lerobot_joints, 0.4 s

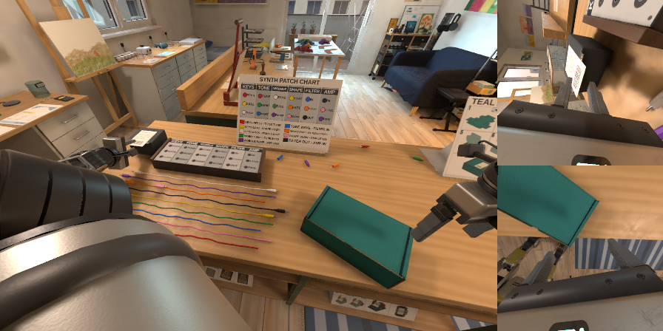R joints 105 25 -110 87 104 -77 11, 486 -99 194, 0 0 -100, 74 -68 0, 100. L joints 127 125 -141 64 24 7 -41, 222 815 82, 68 64 -37, -31 -20 -93, 30. Torso joints 464. Base. Head 43 42. Camera 101 57 524, 54 51 -67, 68 -73 0
{"right_j1.pos": 104.7, "right_j2.pos": 24.6, "right_j3.pos": -110.1, "right_j4.pos": 86.8, "right_j5.pos": 104.3, "right_j6.pos": -77.3, "right_j7.pos": 10.9, "right_grip.pos": 91, "left_j1.pos": 126.6, "left_j2.pos": 125.0, "left_j3.pos": -141.2, "left_j4.pos": 63.6, "left_j5.pos": 24.4, "left_j6.pos": 7.3, "left_j7.pos": -41.4, "left_grip.pos": 27, "t1.pos": 463.9, "forward.pos": 0.0, "left.pos": 0.0, "turn_left.pos": 0.0, "pan.pos": 43.0, "tilt.pos": 42.1}

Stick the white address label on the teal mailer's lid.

{"right_j1.pos": 104.7, "right_j2.pos": 24.5, "right_j3.pos": -110.1, "right_j4.pos": 86.8, "right_j5.pos": 104.3, "right_j6.pos": -77.3, "right_j7.pos": 10.9, "right_grip.pos": 91, "left_j1.pos": 131.9, "left_j2.pos": 122.0, "left_j3.pos": -146.0, "left_j4.pos": 58.7, "left_j5.pos": 24.7, "left_j6.pos": 7.6, "left_j7.pos": -40.7, "left_grip.pos": 27, "t1.pos": 463.9, "forward.pos": -0.1, "left.pos": 0.0, "turn_left.pos": 0.0, "pan.pos": 42.9, "tilt.pos": 42.1}
